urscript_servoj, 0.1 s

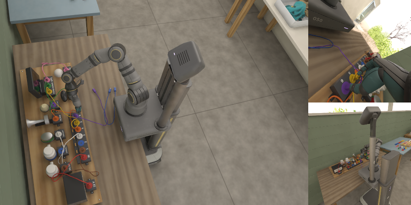R joints 74 46 57 106 2 63 -123, 403 -69 113, 10 10 -99, -15 98 8, 18, tips 14 19 104, 13 61 105, 5 37 63. Torso joints 578. Base. Camera 423 656 1556, -30 -40 -87, -93 32 17
servoj([1.2840, 0.7989, 0.9871, 1.8433, 0.0343, 1.1052, -2.1435])
rq_move(199)
set_thumb([0.014, 0.019, 0.104])
set_index([0.013, 0.061, 0.105])
set_middle([0.005, 0.037, 0.063])
set_torso([0.578])
set_base([0.000, 0.000, 0.0000])

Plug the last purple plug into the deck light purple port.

servoj([1.1635, 0.7993, 0.9535, 1.7110, -0.0918, 1.4114, -2.1622])
rq_move(203)
set_thumb([0.013, 0.019, 0.104])
set_index([0.012, 0.060, 0.105])
set_base([0.000, 0.000, -0.0001])
